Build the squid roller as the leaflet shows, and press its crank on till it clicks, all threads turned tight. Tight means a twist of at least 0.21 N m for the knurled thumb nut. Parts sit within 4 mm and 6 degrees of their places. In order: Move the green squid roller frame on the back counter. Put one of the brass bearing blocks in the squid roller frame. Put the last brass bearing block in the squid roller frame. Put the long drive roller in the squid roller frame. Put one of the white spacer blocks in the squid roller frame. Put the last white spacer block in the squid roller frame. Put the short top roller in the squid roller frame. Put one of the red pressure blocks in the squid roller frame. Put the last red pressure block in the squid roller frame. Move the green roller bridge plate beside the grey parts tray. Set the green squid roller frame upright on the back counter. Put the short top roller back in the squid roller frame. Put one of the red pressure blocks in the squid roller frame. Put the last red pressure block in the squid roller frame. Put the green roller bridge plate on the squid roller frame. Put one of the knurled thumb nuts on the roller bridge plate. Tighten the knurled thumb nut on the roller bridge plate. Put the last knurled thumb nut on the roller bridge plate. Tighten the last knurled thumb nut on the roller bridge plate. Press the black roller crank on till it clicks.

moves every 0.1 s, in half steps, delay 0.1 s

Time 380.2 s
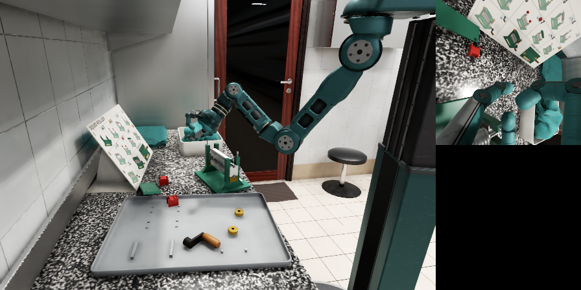C520 R473580502430563535509459591010t500500653i517510613m483510613e562574471

R517492489518480499500
R513494489514482499500
R512494493510486499500
R506498496
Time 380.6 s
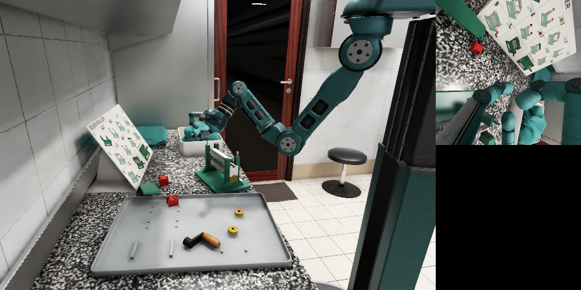C520 R476578499425559531495448585010t500500653i517510613m483510613e564575471

R502500498502498500500
hold
hold
hold
R500510500e500510500
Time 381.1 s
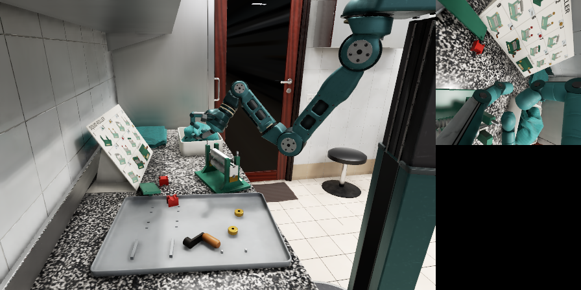C520 R477578499425558531493446584010t500500653i517510613m483510613e564576470

R500526500e500526500
R500542500e502540500
R498548500e502544500
R498546500e502544500
